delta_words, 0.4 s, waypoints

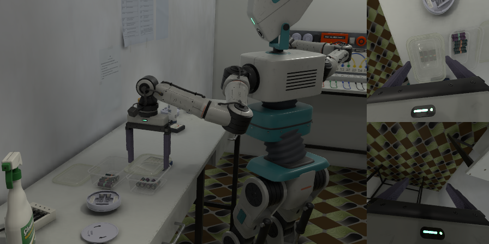R 579 506 2416, 6 89 45, -99 0 13, 128. L -108 557 1323, 0 100 0, -94 0 34, 118. Base. Camera 648, 0 30 95, 100 -2 0

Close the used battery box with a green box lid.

R down 1 L left 1 away 3 tipaway 0 close 4 B498500500
